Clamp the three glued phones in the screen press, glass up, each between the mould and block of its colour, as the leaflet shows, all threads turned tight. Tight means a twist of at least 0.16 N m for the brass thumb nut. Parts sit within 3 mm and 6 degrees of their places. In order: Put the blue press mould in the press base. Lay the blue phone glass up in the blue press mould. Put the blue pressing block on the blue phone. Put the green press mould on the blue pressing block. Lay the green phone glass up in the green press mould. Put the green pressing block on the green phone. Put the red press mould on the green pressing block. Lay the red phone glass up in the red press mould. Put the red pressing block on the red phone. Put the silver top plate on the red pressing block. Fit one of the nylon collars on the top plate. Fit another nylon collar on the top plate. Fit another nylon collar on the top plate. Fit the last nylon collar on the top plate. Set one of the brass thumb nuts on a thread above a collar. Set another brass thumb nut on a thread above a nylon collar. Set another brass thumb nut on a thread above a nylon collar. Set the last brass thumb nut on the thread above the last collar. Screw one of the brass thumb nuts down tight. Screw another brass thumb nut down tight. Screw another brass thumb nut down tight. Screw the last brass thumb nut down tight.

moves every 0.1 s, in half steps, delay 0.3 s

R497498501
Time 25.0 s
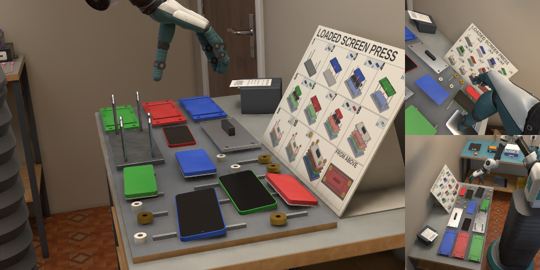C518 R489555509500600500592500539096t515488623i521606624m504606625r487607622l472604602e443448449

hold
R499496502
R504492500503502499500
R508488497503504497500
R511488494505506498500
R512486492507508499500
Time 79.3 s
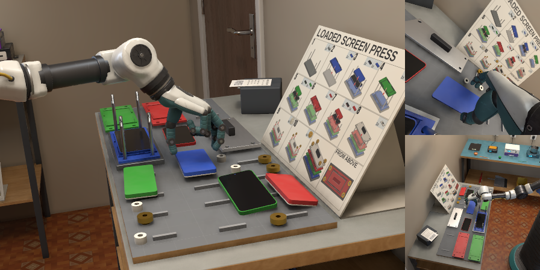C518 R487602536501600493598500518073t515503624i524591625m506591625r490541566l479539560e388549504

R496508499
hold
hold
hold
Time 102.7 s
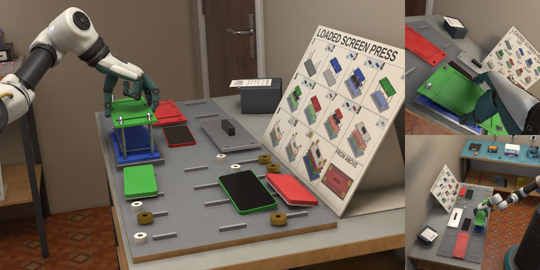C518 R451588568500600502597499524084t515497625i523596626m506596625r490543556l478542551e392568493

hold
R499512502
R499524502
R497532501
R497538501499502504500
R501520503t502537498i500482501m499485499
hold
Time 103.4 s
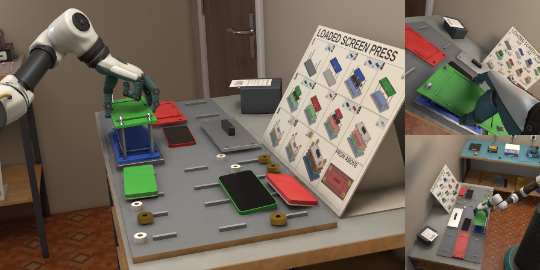C518 R451589568501600502597498524084t515497625i523596626m506596625r490543556l478542551e391568493

hold
hold
hold
R499500504
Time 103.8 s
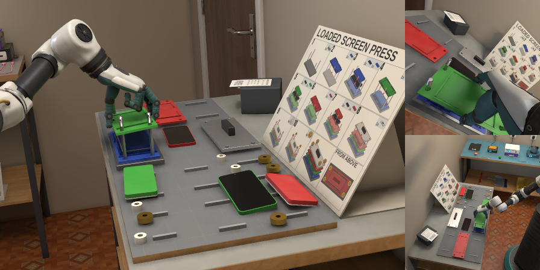C518 R451594568499600502597500523082t514497625i524596626m506593625r490543556l478542551e389569493

R500506504502500501500
R500520504
R499532502
R499534502
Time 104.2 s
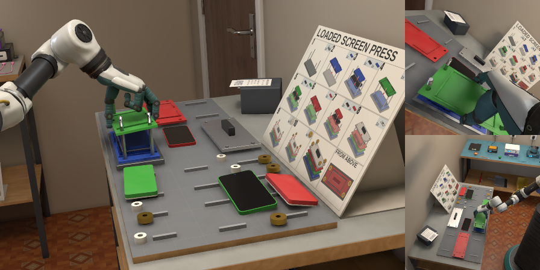C518 R451595568499600502597500523082t514498625i524596626m505593625r490543556l478542551e389569494

R499522504
hold
R499502502
Rt504537499i499483502m500487499
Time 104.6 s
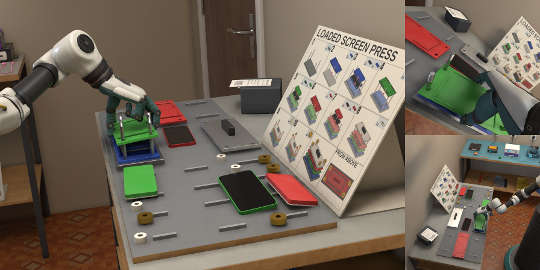C518 R451601568499600502597501523082t514497624i524596626m505592625r490543556l478542551e387570493

hold
hold
hold
Rt502519501i499491501m500493499
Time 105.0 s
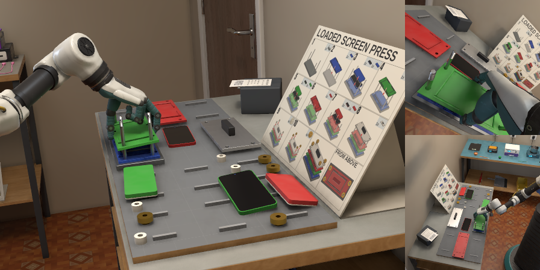C518 R451602568499600503597501523082t514498625i524596626m505592625r490543556l478542551e386571493

Rt499500500i500499500m500499500
Rt500498500i500502500m500502500
Rt500497500i500501501m500504500
Rt501494499i500507499m500512500r500499502l500499501
Rt501494499m500513500r501497503l501498505
Rt501496499i500505498m501509499r500499505l500499503
Rt500499500i500501500m501501500r500499503l501498503
